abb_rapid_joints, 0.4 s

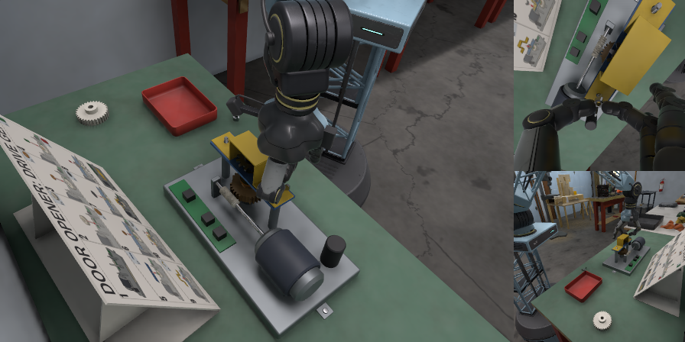R joints 21 46 50 94 -41 59 -140, 750 155 159, 0 0 -100, -100 -4 0, 8, tips 0 -18 158, 30 94 176, 0 13 160, -30 95 176. Torso joints 497. Camera 1167 286 676, -61 -26 -75, -46 89 7
MoveAbsJ [20.7,46.2,50.4,94.4,-40.6,59.2,-139.6], vmax, fine, tool0;
g_MoveTo 7.8;
Set_thumb [0.0,-17.6,157.9];
Set_index [30.3,94.4,176.3];
Set_middle [0.0,13.5,160.3];
Set_ring [-30.3,94.8,176.5];
Set_torso [497.4];

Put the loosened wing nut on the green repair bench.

MoveAbsJ [13.6,46.1,48.8,93.0,-39.3,59.4,-128.2], vmax, fine, tool0;
g_MoveTo 0.0;
Set_thumb [0.0,-11.0,153.9];
Set_index [30.3,94.2,176.4];
Set_middle [0.0,3.4,154.1];
Set_ring [-30.3,94.7,176.6];
